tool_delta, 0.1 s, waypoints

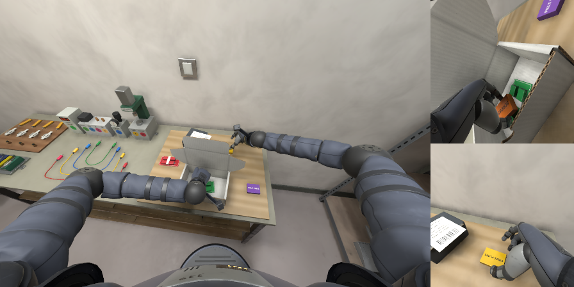R 91 594 529, -52 85 10, 20 0 98, 41, tips 15 8 124, 15 85 126, 6 43 74, -10 41 66, -22 39 60. L -78 639 309, -37 91 18, -44 0 -90, 23, tips 15 -20 125, 15 -71 125, 6 -45 62, -10 -43 56, -22 -41 51. Base. Head 0 49. Camera 684, 0 75 66, 100 0 0

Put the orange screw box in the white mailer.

R500499500500500500500t500500500i500500500m500500500r500500500l500500500 L500500499500500500503t500502500i500498500m500501501r500500500l501502501 E501500
